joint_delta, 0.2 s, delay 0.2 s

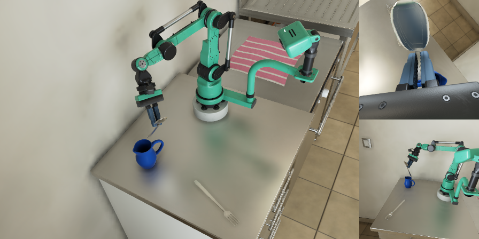R joints 18 -6 95 35 76 94, 335 0 1145, 40 46 -79, 86 -48 15, 6. Camera 856 490 1885, -55 -42 -72, -52 85 -10

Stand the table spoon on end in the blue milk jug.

R565534512562521483494
